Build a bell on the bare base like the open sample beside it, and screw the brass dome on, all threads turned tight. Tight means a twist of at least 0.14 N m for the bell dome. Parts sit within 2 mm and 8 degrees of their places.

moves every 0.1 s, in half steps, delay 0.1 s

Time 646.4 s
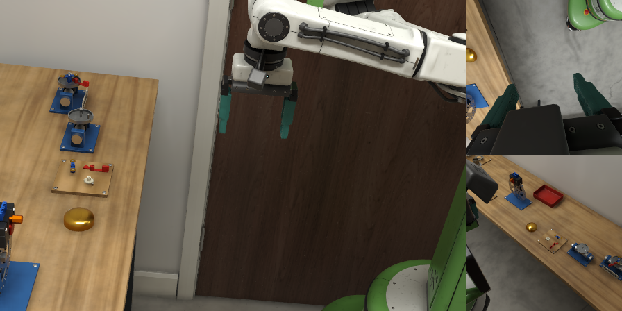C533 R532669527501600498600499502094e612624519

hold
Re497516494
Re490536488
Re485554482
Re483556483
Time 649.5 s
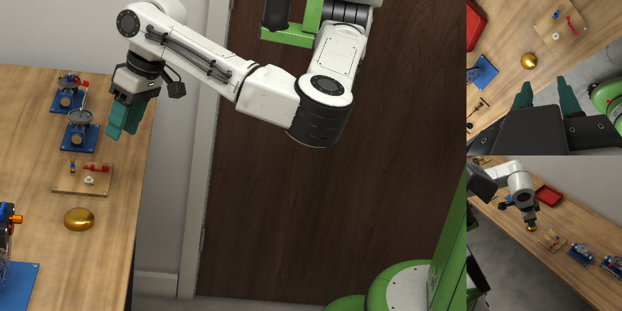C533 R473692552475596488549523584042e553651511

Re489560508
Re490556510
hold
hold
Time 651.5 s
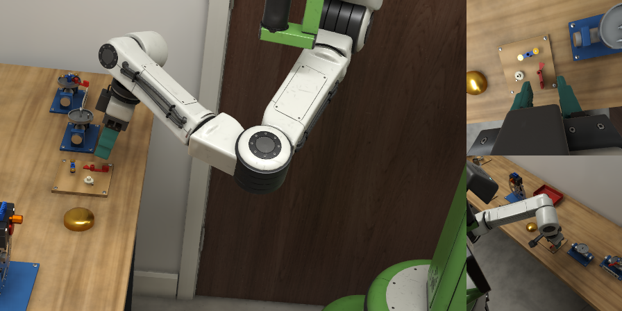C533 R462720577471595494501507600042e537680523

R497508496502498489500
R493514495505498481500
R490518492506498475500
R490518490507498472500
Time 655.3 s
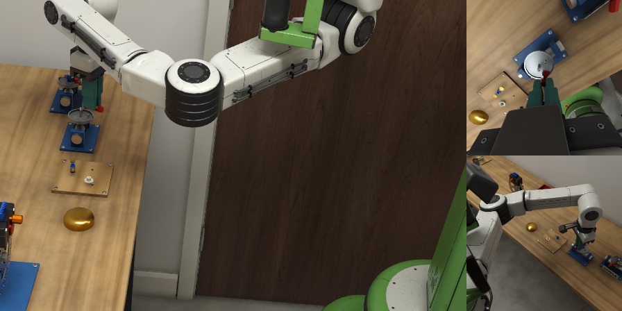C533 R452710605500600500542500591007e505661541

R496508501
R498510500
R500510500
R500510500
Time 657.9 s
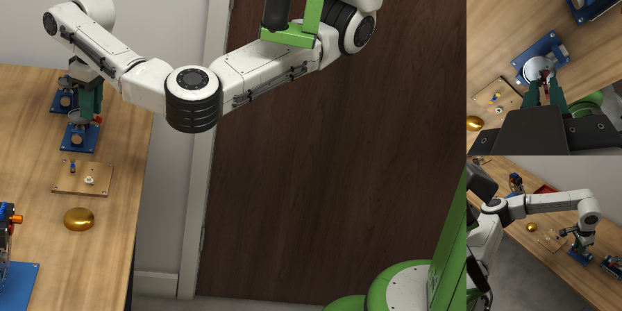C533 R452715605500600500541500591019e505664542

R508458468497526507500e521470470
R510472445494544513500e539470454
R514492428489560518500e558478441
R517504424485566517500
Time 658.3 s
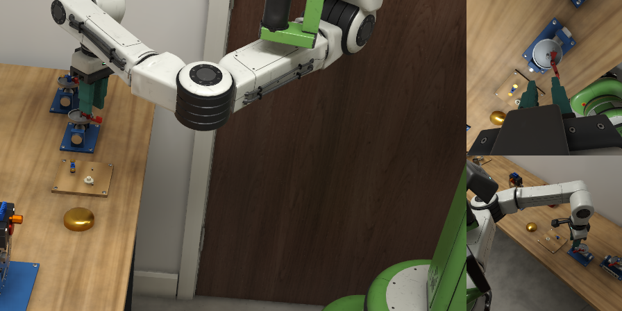C533 R453708596492600498562507578030e509659536

R517508426482568515500e566502449
R517518426482566513500
R517528424482564511500e579520453
R517538426481558509500e573522464
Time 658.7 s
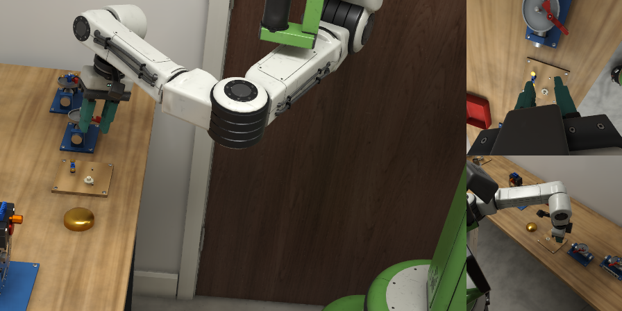C533 R457712577476597493592525532033e528659522

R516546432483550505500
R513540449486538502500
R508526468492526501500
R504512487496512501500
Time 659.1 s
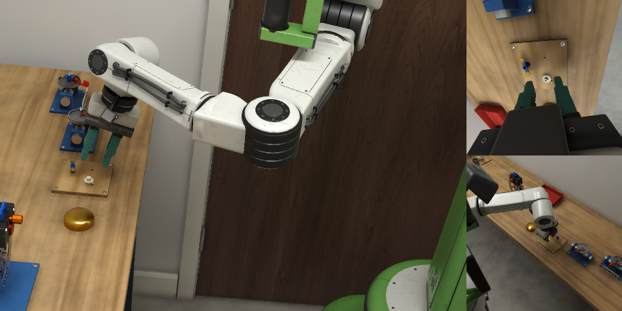C533 R460720566471595491596529501033e539662517

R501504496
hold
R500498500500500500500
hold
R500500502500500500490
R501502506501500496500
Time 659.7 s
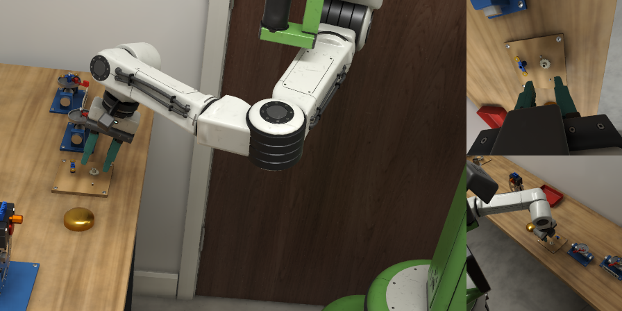C533 R460721565471595491596529499033e540662517

R500506510504500489500
R497510515507500481500
R495514519508500476500
R498514521509500472500
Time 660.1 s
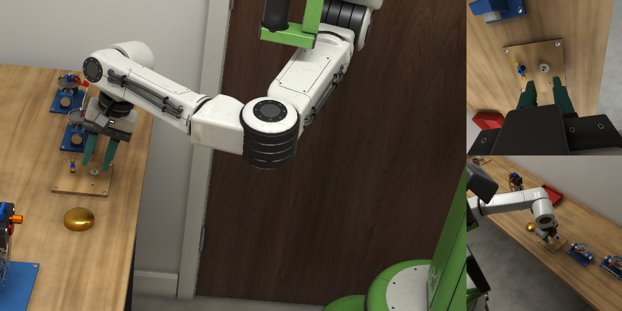C533 R460723568481598494598519500023e533663519

R500514520509500472500
R499514514507500481500
R498514511504500487500
R499516506
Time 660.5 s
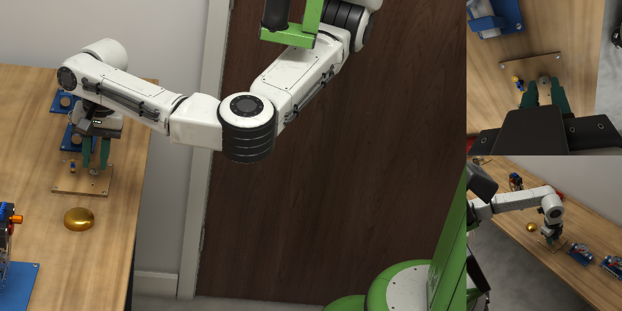C533 R459726572498600500600502501023e527665524

R499518504
R500512500
hold
hold
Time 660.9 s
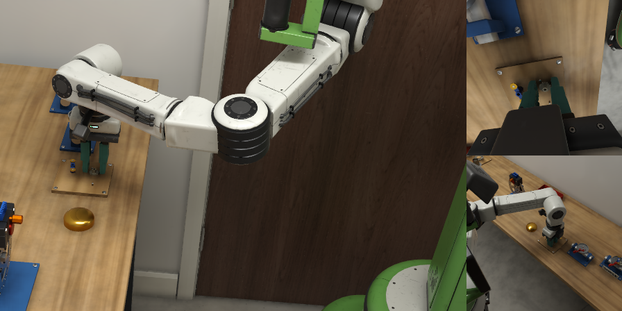C533 R459729572500600500600500501023e526666524

R500500500500500500476
hold
hold
hold
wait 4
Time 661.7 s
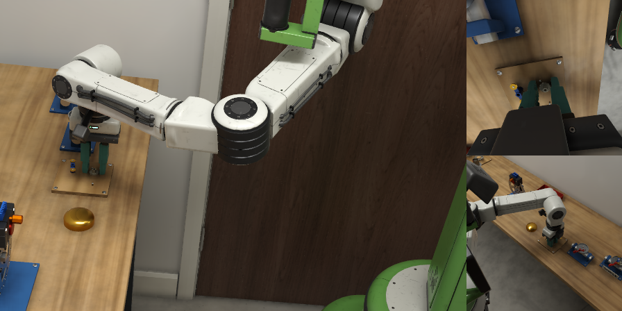C533 R459729572500600500600500501021e526666524

hold
hold
hold
hold
R500484500
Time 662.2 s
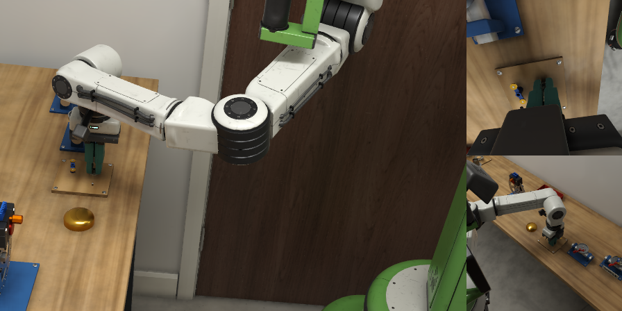C533 R459729572500600500600500501007e526666524

R499466504e495476497
R494448521
R486440545
R478442569
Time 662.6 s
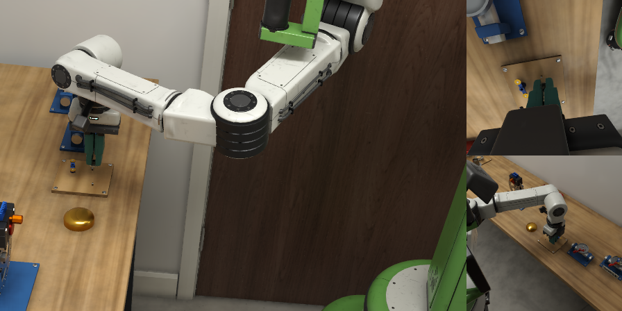C533 R458721575500600500600500501007e522661526

R472448582
R468460591e432476551
R468470595e433492559
R470484593
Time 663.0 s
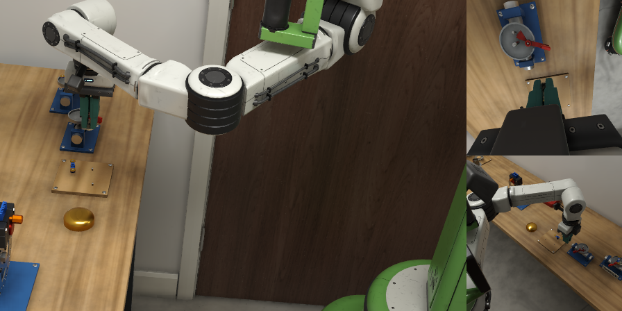C533 R452711594500600500600500501007e508657537

R472496582
R478502561
R487504539
R493502519
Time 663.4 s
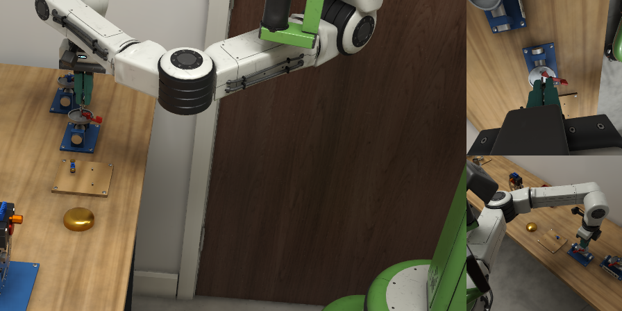C533 R447710609500600500600500501007e500658547

R499500506
hold
hold
R500500500
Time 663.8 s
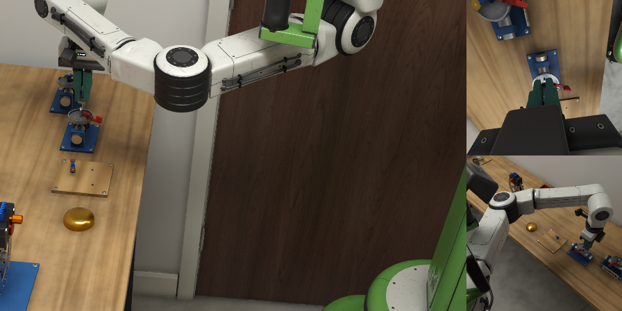C533 R447710611500600500600500501007e499658547

R500504500
R500508500
R500510500
R500510500
R500510500
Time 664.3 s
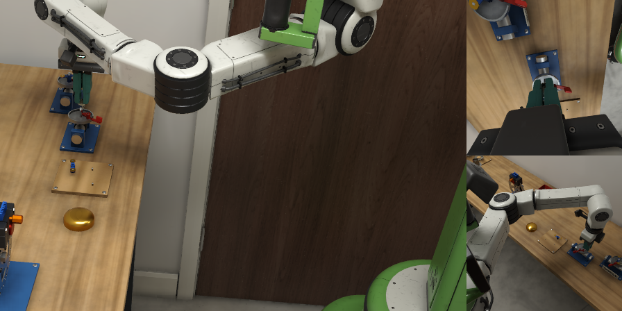C533 R446712611500600500600500501007e499659548

R500510500
R500510500
R502510500
R502510500
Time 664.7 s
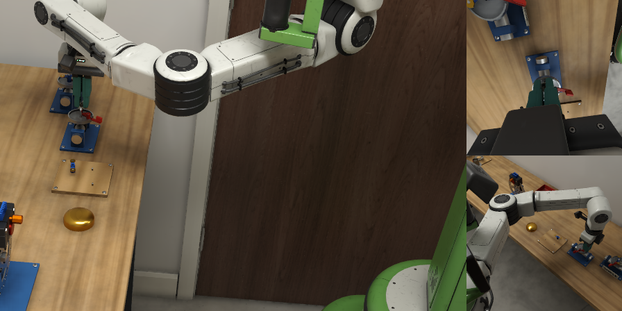C533 R446714611500600500600500501007e499660548

R500510500
R500510500
R500510500
hold
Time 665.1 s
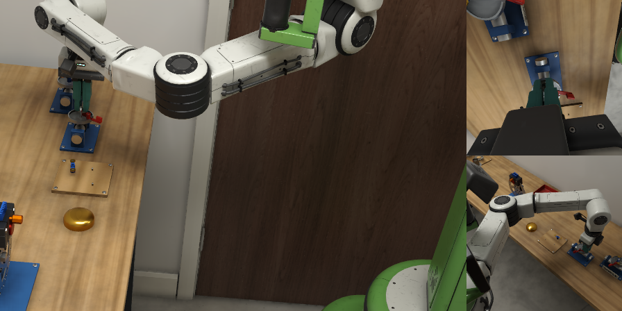C533 R446717611500600500600500501007e500662548

hold
R500500500500500500513
hold
hold
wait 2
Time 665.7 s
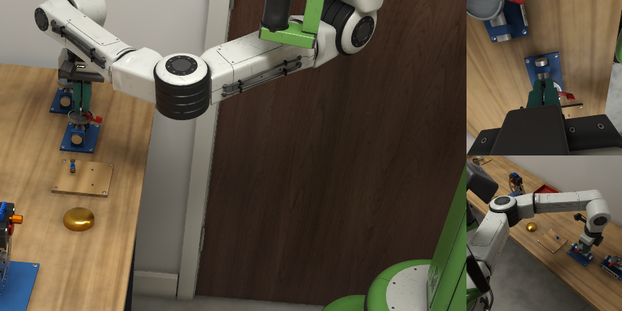C533 R446717611500600500600500501014e500662548

hold
hold
hold
R500484500
R501468496500500500514e499476494
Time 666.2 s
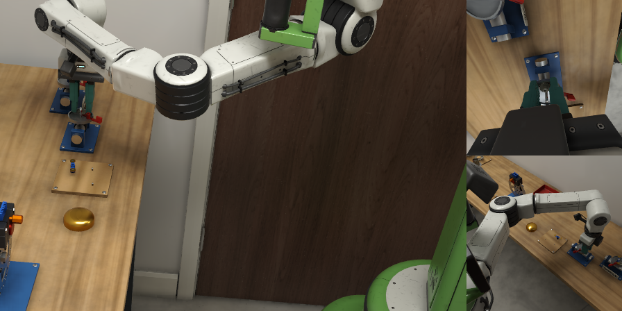C533 R446716611500600500600500501020e500661548

R504458477499498506500
R505460450496496513500
R509474423494492521500
R511496404495490527500
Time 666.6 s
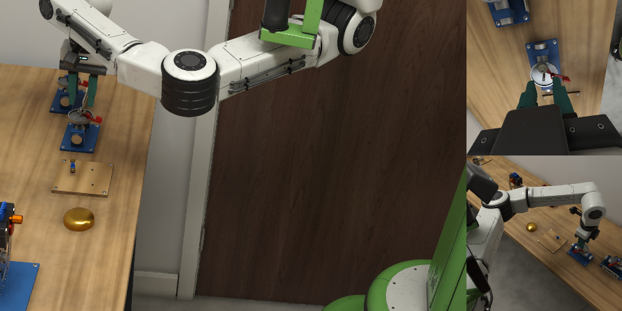C533 R447709601490599497599510504034e506656539

R512514398495490527500e584506424
R513526402496492525500
R513536412497492519500
R511540427498494513500
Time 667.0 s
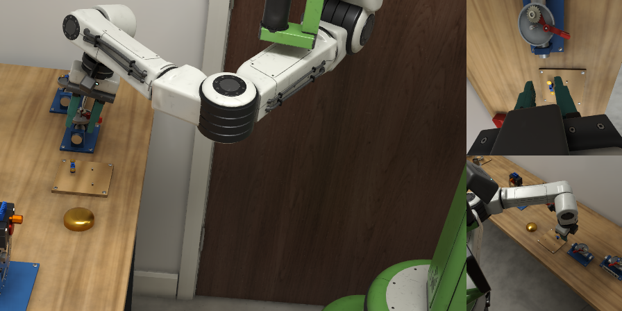C533 R449713582474596494596527509034e519658527

R509534450499496506500
R506524468499496504500
R503512485
R499504496500500500500
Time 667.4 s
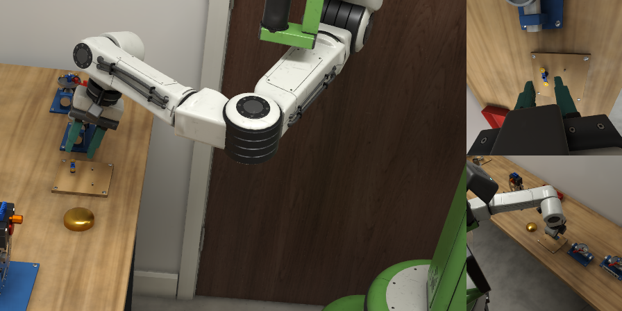C533 R451719572469595492594532512034e530664521

hold
R500498500
hold
hold
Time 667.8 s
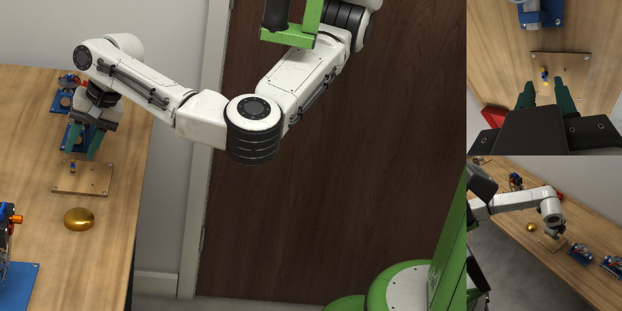C533 R451719572469595493594531512034e530664521

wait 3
R500502500501500496490
R498504500504498489500
R494510501507496481500
R492514499508496474500
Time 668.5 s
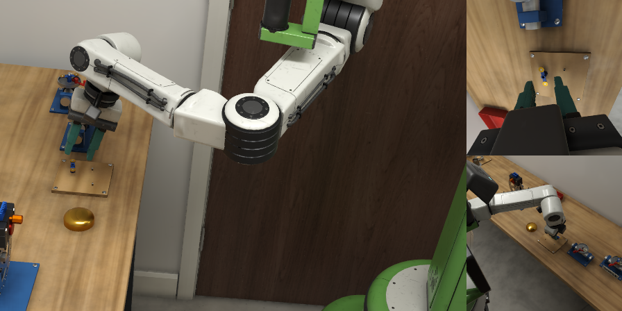C533 R451720572473596494595528513034e529664522

R491514497507496472500
R494514499507496472500e463494523
R496514499506498479500
R496514499503498485500
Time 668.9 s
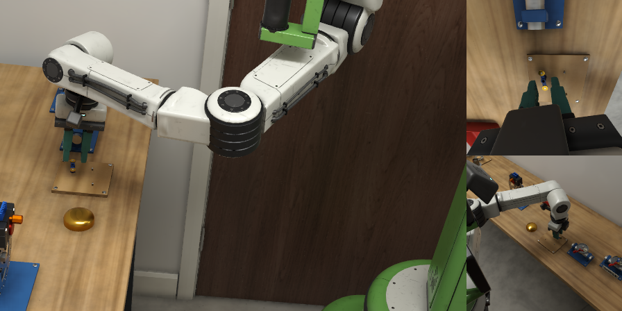C533 R449723572495600499598505517024e520663528

R498518500
R498518500
R500512498
hold
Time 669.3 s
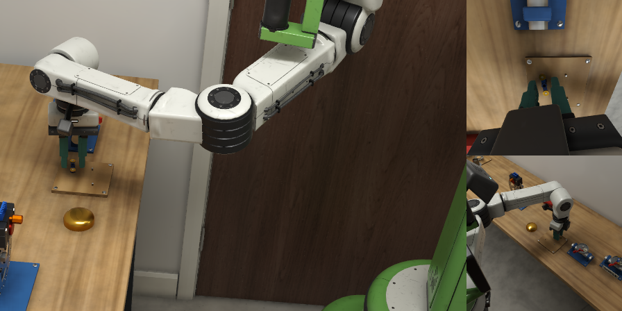C533 R448727571500600500598500518024e519665529

hold
R500498500500500500476
hold
hold
hold
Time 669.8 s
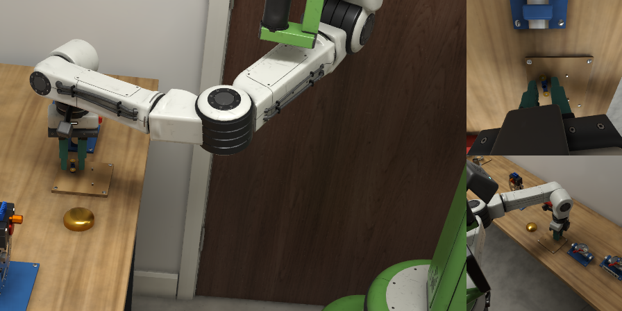C533 R448727571500600500598500518015e519665529

hold
hold
hold
hold
R500480502
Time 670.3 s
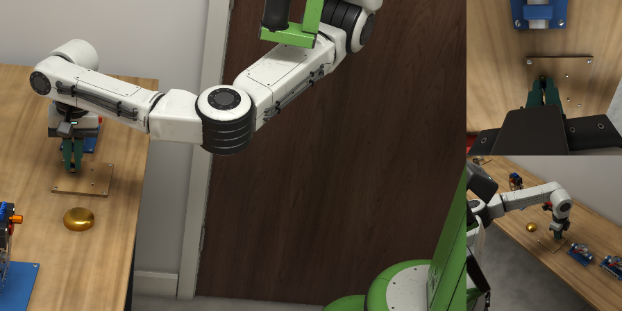C533 R448727571500600500598500518009e519665529

R501460506
R499440531500504500500
R496430558500508500500
R495432584500512500500e453462531
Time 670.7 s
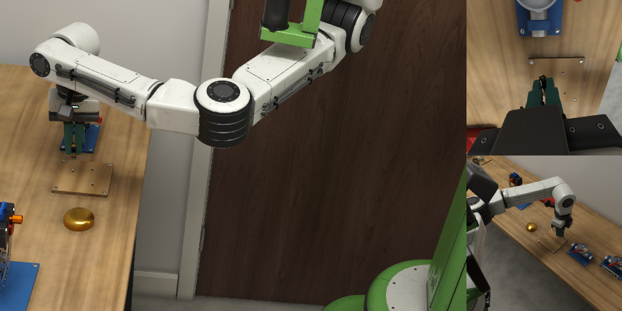C533 R448716578499600500599501515009e516660530

R495446598500512500500e447476542
R494466603500512500500e446496550
R493484599500510500500e447498554
R495498576500508500500
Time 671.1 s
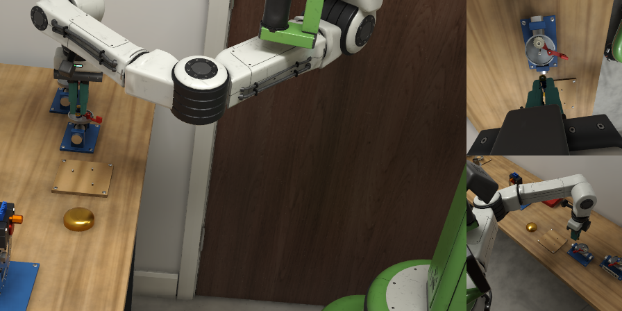C533 R447708599500600500600500506009e504657541

R497504549
R500504524502502500500
hold
hold
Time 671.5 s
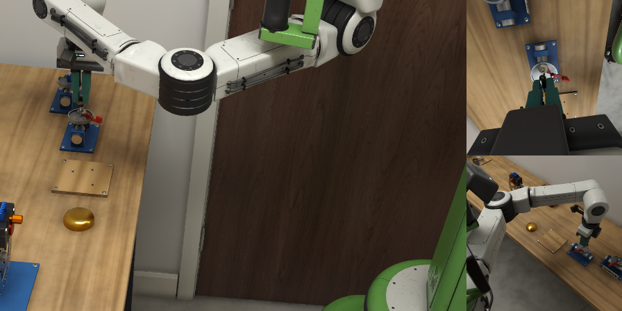C533 R447708606500600500600500504009e501657544

hold
R500502500
R498506500498502500500
R498510500498504500500
R500510500
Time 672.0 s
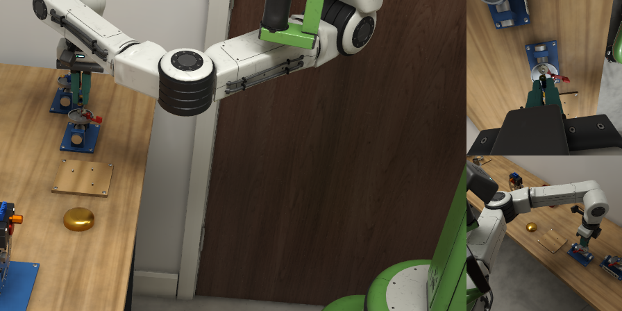C533 R446709606500600500600500503009e501658545

R500508500
R500504500
hold
hold
